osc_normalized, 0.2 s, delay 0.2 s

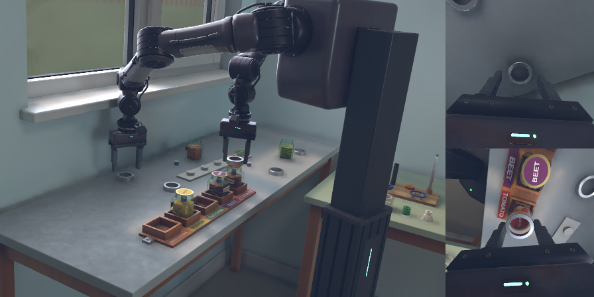R 310 54 935, 0 0 -100, 78 62 0, 55. L 571 285 865, 0 0 -100, 17 98 0, 70. Base. Camera -722 1136 1421, 68 -67 -29, -68 -73 9

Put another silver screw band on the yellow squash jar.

[0.002, -0.001, -0.001, 0.000, 0.000, 0.000, 0.18, 0.003, 0.000, -0.082, 0.000, 0.000, 0.000, -0.28, 0.000, 0.000, 0.000]
